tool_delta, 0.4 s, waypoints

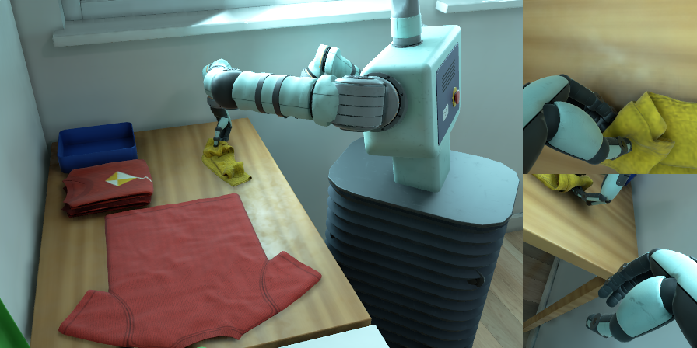R 92 691 1442, 0 100 0, -99 0 14, 19, tips 13 24 105, 18 56 105, 4 55 105. L -127 732 1324, -26 74 -62, -29 -68 -67, 10, tips 12 -27 105, 18 -50 105, 3 -50 105. Base. Camera 1536, 0 53 85, 100 0 0

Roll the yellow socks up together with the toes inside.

R500500500500500500499t500500500i500500500m500500500 L501501505497500500490t502486495i500510496m500505498 B500500500
